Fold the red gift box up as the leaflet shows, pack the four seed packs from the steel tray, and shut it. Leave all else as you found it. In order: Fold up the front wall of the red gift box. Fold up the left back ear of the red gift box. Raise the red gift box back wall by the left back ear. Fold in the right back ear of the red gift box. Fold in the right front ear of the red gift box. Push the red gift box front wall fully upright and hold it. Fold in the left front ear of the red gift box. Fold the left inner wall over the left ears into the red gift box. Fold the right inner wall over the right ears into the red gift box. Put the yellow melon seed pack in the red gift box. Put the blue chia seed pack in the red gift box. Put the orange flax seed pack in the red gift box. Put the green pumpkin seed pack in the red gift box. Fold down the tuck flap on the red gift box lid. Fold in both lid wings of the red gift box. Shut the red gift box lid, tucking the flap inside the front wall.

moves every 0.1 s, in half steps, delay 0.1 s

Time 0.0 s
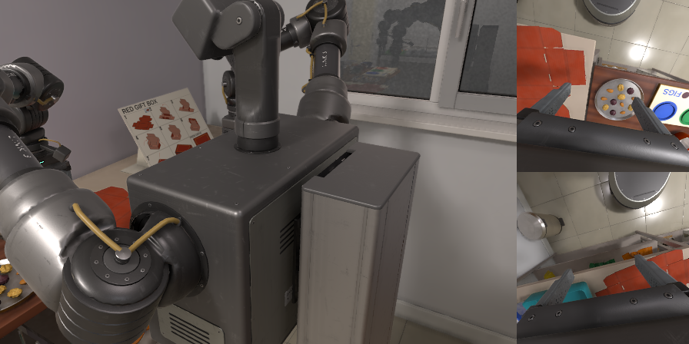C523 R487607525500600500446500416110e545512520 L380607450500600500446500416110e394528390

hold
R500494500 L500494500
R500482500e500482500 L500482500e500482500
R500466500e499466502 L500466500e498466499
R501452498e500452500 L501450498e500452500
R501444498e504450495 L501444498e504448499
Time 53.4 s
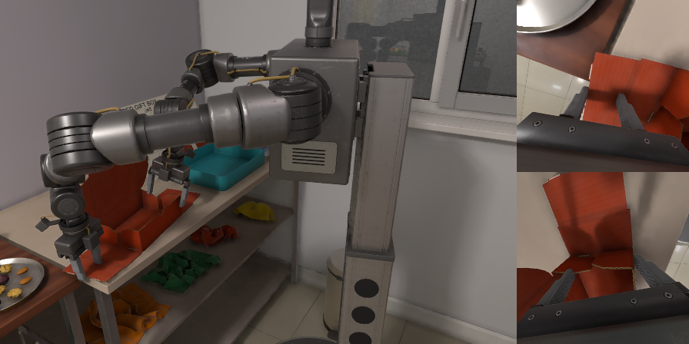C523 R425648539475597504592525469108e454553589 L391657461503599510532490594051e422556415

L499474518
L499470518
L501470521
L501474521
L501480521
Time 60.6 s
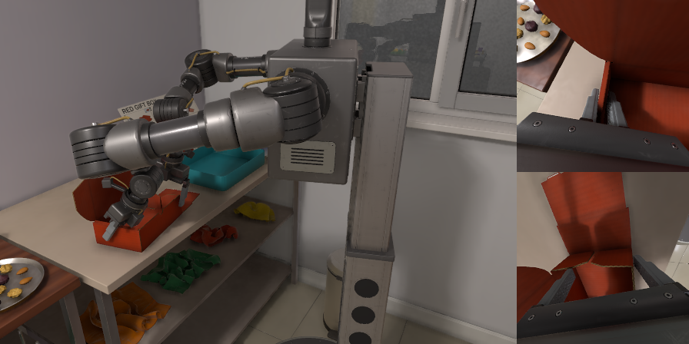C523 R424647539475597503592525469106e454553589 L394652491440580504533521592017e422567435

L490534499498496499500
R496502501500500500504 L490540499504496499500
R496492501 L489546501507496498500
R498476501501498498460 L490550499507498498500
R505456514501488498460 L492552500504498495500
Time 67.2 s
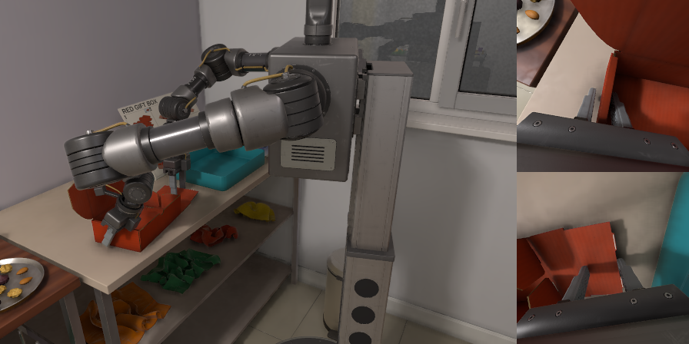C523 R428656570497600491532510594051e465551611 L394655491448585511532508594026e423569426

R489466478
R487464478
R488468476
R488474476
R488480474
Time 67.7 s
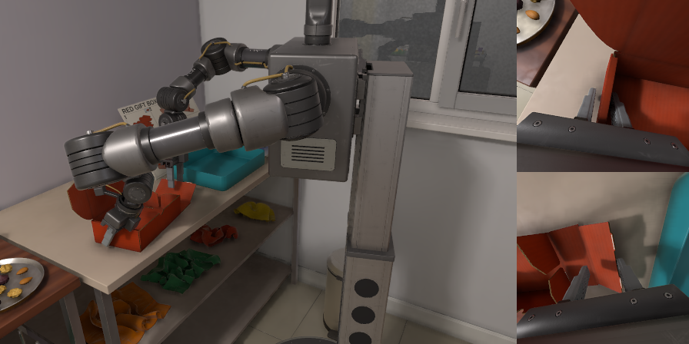C523 R427648567496599490532511594050e465546612 L394655491448585511532508595026e423569426

R488484474
R488488474
R491490481498500501460
R500490508498500501460
R511488542499500504460e530482543
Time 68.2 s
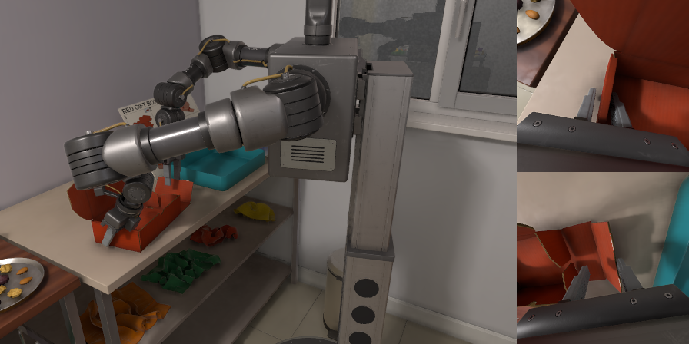C523 R426644563496599489532512594043e463543610 L394655491448585511532508595026e423569427

R519506565498502506464e541490555
R520530570500502506500e542510557
R518558555501502504500
R513570535499500504500
R508554517
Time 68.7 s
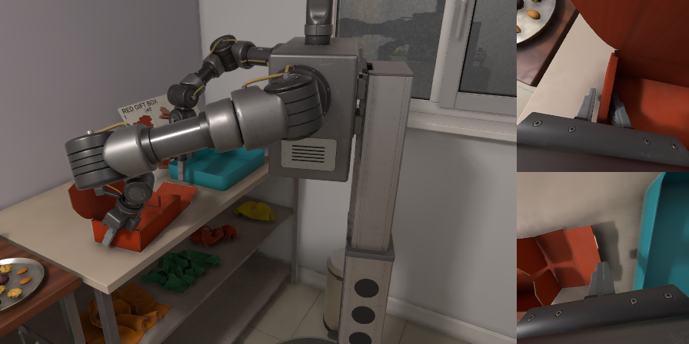C523 R432652578491599488532514594000e473548622 L394655491448585511531508595026e423569427

R498522506
R496504499
hold
hold
hold
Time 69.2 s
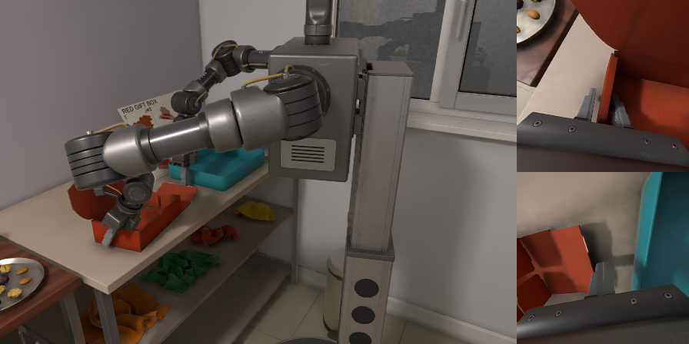C523 R432655579490599488532514594000e473549622 L394655491448585511531508595026e423569427

R490514497
R487522494500498500500
R487520488
R488508482496500501500
R491494479486500506500
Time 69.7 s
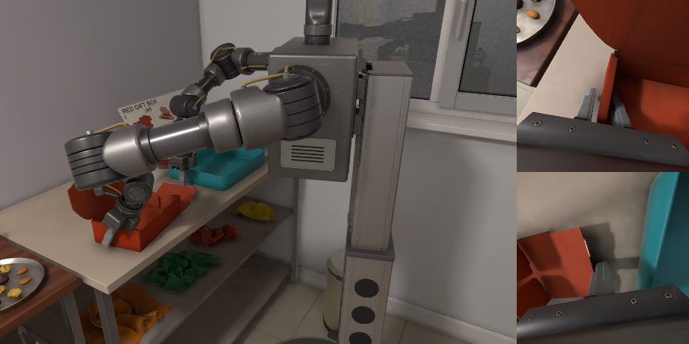C523 R431658578490599488531515594000e472552621 L394655491448585511531508595026e423569427

R491482481474500512500
R488474474467500516500
R488472468464502517500
R486474461466502518500
R484480460471504517500
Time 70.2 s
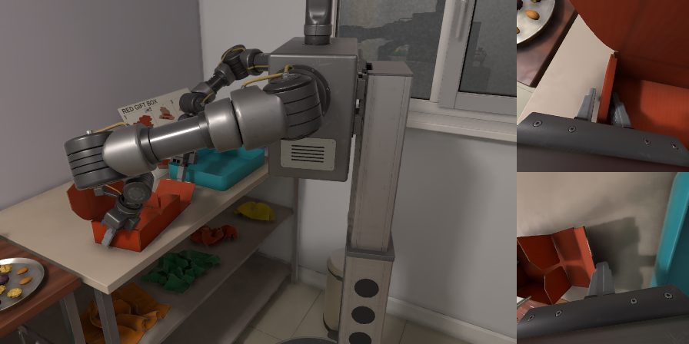C523 R429652571477590462528543586000e484555631 L394655491448585511532508595026e423569427

R482484460479504515500e521516514
R482496460488506513500e504514501
R484518467502506509500
R487536473509504507540
R496530499513504506540
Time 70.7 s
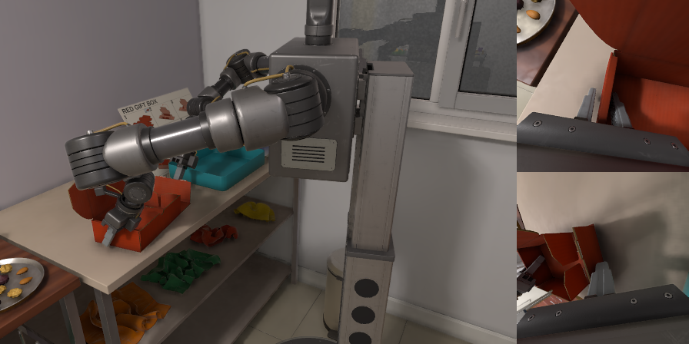C523 R426651564467584457527552581000e485558632 L394655491448584511532508595026e423569426

R504506522510506509540
R501482511503508511540
R495470488498508514533
R485466465497510518500
R481468457499512520500
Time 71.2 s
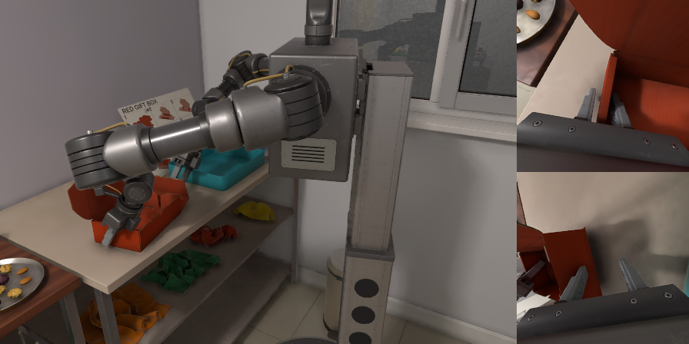C523 R426648563454581463527552581062e488560634 L394655491448584511531508595026e423569426

R478474451498512522500
R479480447498512522500
R478486444501512521500
R477492442503514518500e464528463
R468500443505512514500e456526455
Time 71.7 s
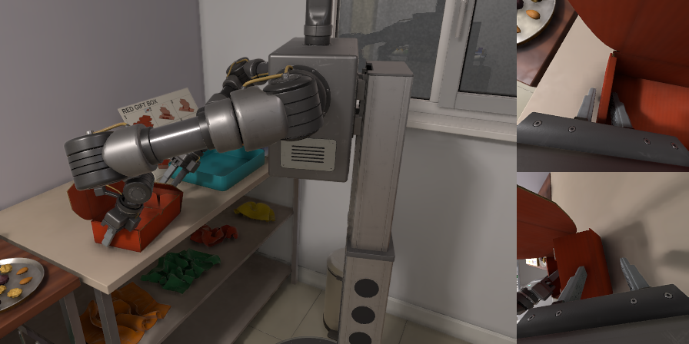C523 R422643552437571468525557578062e485565631 L394655491448585511531508595026e423569426

R458504447505508512500e456524450
R450514455e459522452
R448520461504502501491e456512449
R457534474523500492500 L502534499
R472540490544500485485
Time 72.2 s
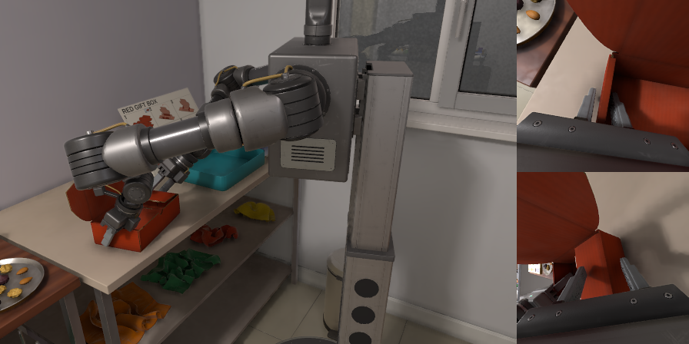C523 R412645540431568475526556579062e475571619 L393656491448585510531508595026e423569427

R482534499555500482500
R483526495557500480497
R488524499557500480500
R491520502557500480500e446488357
R496518505557500480500e455476347
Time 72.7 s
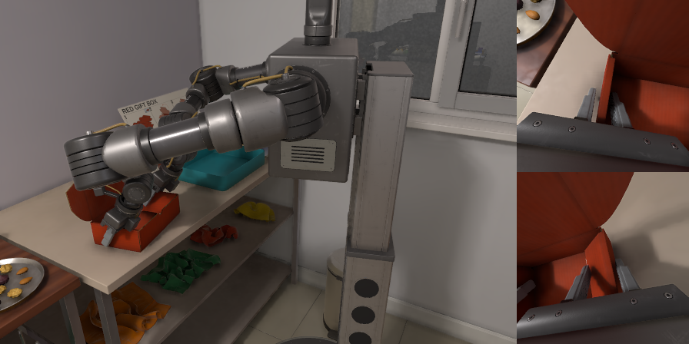C523 R410651541444582512531508595045e457566591 L393656491448585511531507595026e423569427

R499512510555500482487e466466350
R501504513536500489500e482470400
R499502504514502495490e492478454
R502504509505502497490
R501510511507504496490e498494479
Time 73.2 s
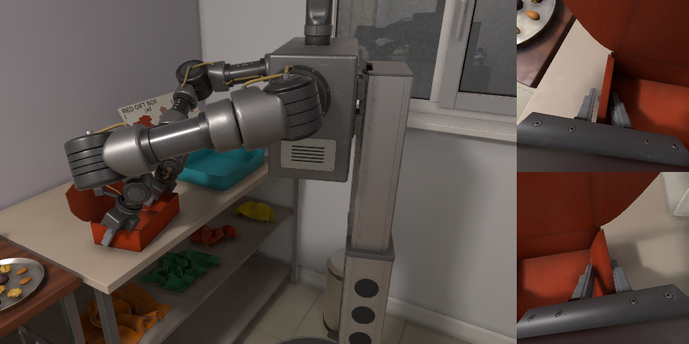C523 R411651544450580533530480593029e450558567 L393655491448584511532507595026e423569426

R501510511510504494490e497494472
R500508508510504494490e497494472
R498512506512504495490e497500466
Re498506470
hold
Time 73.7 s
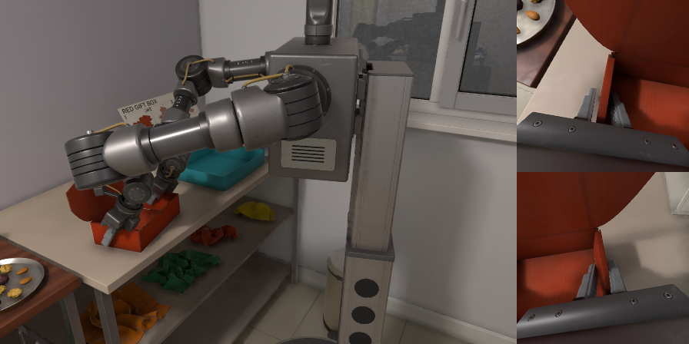C523 R411651544449580531529482594020e449555568 L394655491448584511532508594026e423569426

hold
hold
R497510503514506494490
hold
hold
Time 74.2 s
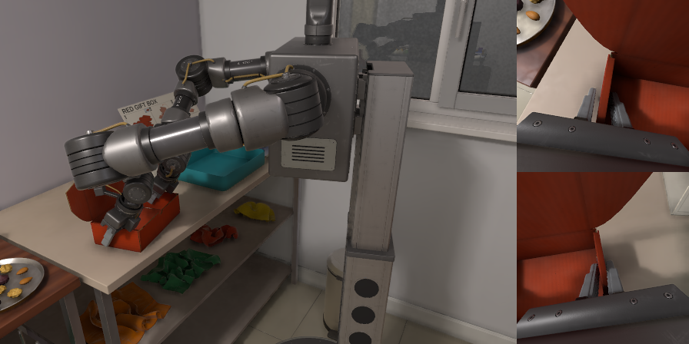C523 R411651545449580532529481594015e450555568 L394655491447584511532508594026e423569426

R496512499512504493497
hold
hold
R496516499508504494505
R496524499505504495500
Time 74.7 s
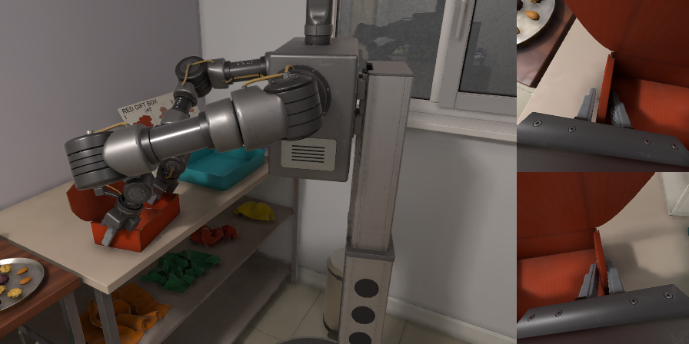C523 R411652545449580533529480593016e449556567 L394655491447584511532508594026e423569426

R496530499501504496500
R496536499496504499500
R496542499494504500500
R496546499492504500500
R496550499492504500500
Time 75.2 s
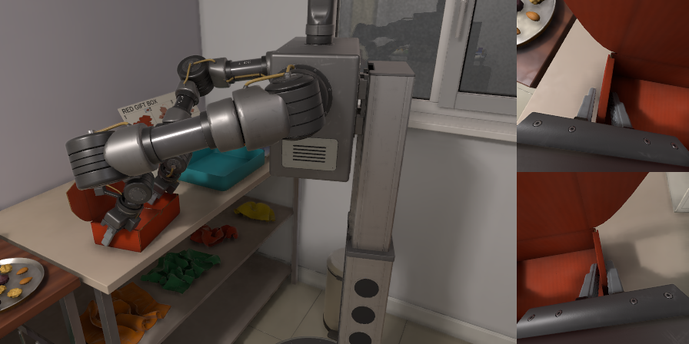C523 R411652545447580528530486594015e450556570 L394655491447584511532507595026e423569426

R496548501494504498500
R496544501498502499508
R496542501499502502500
hold
hold
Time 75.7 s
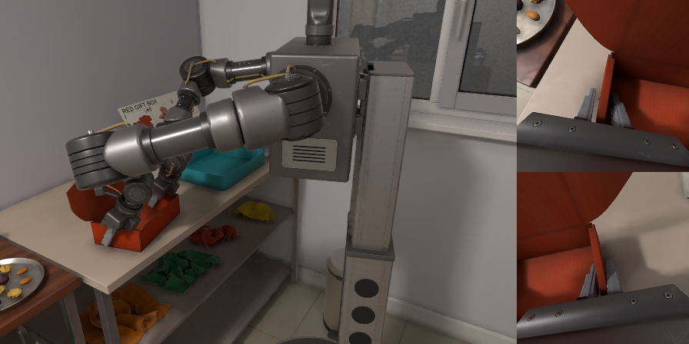C523 R412655545451584522531493595013e451557576 L394655491447584511532507595026e423569426

hold
R491530502508500510490
hold
R491530502506500510510
R491530504514500508503
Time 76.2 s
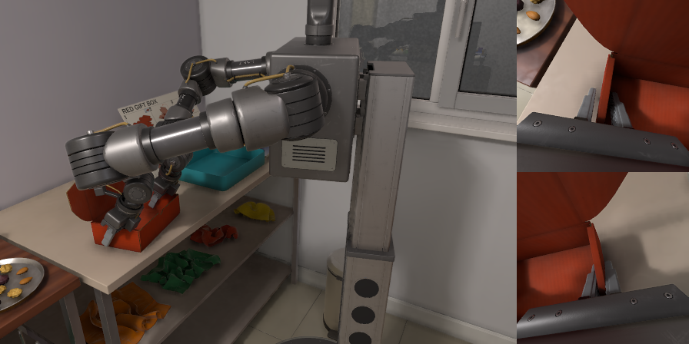C523 R412655544450585519531497595009e451557578 L394655491447584511532508595026e423569426

hold
hold
R492504498500500500500 L492506498501500498500
R492504498
hold
